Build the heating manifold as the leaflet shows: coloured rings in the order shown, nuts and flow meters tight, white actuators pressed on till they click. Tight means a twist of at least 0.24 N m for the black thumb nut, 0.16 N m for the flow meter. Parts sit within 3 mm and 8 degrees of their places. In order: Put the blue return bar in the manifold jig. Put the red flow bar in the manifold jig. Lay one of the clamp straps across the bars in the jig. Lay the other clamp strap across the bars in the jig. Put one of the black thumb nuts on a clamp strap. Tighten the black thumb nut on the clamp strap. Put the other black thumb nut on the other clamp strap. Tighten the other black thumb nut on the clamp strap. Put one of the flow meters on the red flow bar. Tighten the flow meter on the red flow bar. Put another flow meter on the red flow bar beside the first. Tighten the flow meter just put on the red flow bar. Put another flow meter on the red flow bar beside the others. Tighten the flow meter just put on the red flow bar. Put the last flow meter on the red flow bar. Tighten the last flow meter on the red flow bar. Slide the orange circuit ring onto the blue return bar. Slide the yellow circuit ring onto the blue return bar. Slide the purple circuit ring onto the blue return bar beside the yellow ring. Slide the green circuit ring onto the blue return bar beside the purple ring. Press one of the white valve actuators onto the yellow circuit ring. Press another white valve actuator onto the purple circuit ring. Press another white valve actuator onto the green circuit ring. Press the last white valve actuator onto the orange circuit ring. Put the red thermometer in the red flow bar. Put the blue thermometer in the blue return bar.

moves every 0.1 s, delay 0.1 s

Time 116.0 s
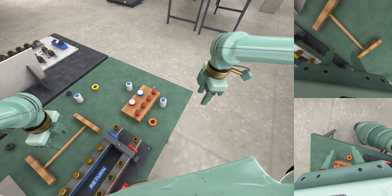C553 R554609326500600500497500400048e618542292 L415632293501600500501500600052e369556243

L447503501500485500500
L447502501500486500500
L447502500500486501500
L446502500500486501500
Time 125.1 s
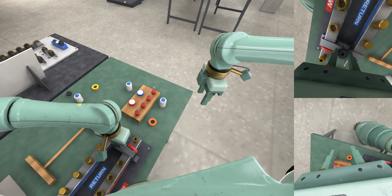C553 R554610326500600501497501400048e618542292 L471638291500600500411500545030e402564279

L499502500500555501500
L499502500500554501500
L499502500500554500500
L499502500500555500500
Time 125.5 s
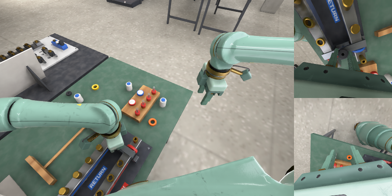C553 R554610326500600501497501400048e618542292 L471638291500600500471500596030e402564279

L499502500501554500500
L500502500501554500500e500507497
L499502500500554500500
L499502500500555500500
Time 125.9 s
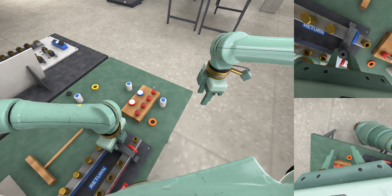C553 R554610326500600501497501400048e618542292 L471638291500600500547500588030e402565278

L499502500500555500500
L499502500500554500500
L499502500500554500500
L499502500500554500500
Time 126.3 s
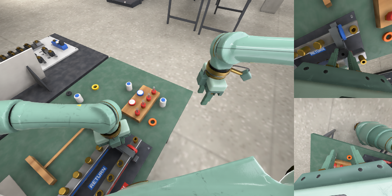C553 R554610326500600501497501400048e618542292 L471638291500600500596500527030e401566278

L499502500500554500500
L499502499500555500500
L499502499500555500500e499507497
L499502500500555500500
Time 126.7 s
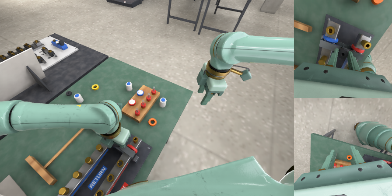C553 R554610326500600500497500400048e618542292 L471638291500600500586500450030e401567278

L499502500500555500500
L499502500500555500500
L499502500500554500500
L499502500500550500500
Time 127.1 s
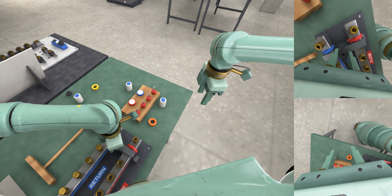C553 R554609326500600501497501400048e618542292 L471638291500600500524500403030e401568277

L499502500500532500500
L499502500500512500500
hold
hold
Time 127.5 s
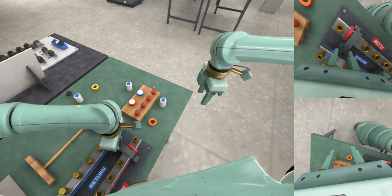C553 R554609326500600501497501400048e618542292 L471638291500600500486500401030e401568277

L499502500500499500514
L499502500500494500512
L499502500500475500500
L500500499501456500500
L500499499501448500500
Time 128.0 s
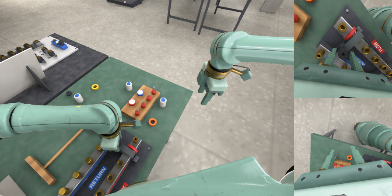C553 R554609326500600500497500400048e618542292 L471638291500600500502500400042e401569276

L500499499500446500500
L500500500500446500500
L500500500500446500500e501501500
L500499500500446500500
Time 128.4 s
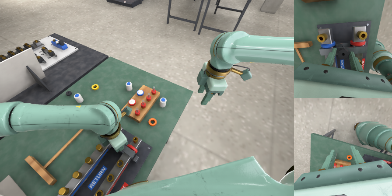C553 R554609326500600501497501400048e618542292 L471638291500600500572500430042e401567277

L500499500500445500500
L500500500500446500500
L500500500500446500500
L500500499500446500500
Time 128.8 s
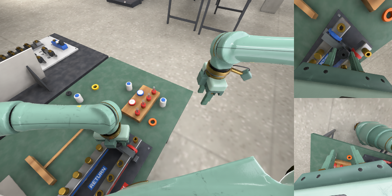C553 R554609326500600500497500400048e618542292 L471638291500600500600500504042e401567277

L500500499500446500500
L500500499500446500500
L500499500500446500500
L500499500500446500500e500500500
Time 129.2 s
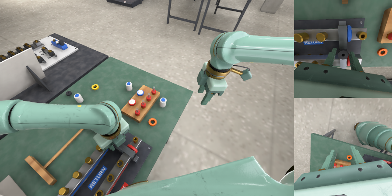C553 R554609326500600500497500400048e618542292 L471638291500600500566500575042e402566278

L500500500500446500500
L500500499500446500500
L500499499500446500500
L500499500500446500500
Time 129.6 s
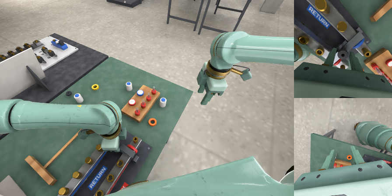C553 R554609326500600500497500400048e618542292 L471638291500600500492500600042e402565278

L500500500500446500500
L500500500500446500500
L500500499500447500500
L500500499500446500500
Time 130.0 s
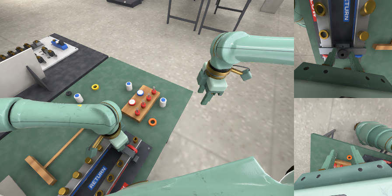C553 R554609326500600500497500400048e618542292 L471638291500600500423499564042e402564279

L500499500500446500500e500501499
L500499500500446500500
L500500499500446499500
L500500499501446499500
